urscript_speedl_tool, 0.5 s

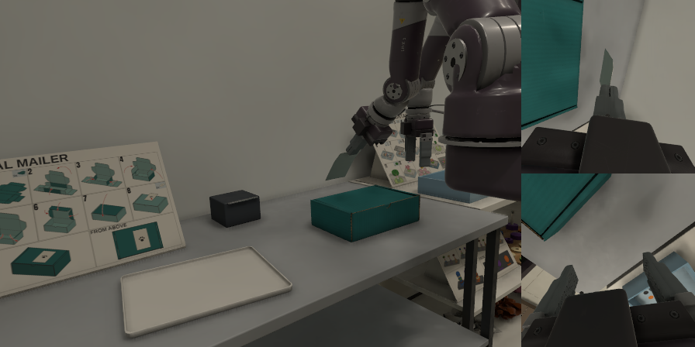R 455 201 1044, 0 100 0, 2 0 100, 94. L 246 146 972, -35 70 62, -33 -71 62, 0. Base. Camera 1153, -1 20 98, 100 7 0

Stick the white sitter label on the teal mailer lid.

speedl(in_tool([0.000, 0.001, 0.000, 0.00, 0.00, 0.00]), a=5) # right
rq_move(0) # right
speedl(in_tool([-0.041, -0.068, -0.055, 0.01, -0.02, 0.00]), a=5) # left
rq_move(255) # left
set_base([0.000, 0.000, 0.000])
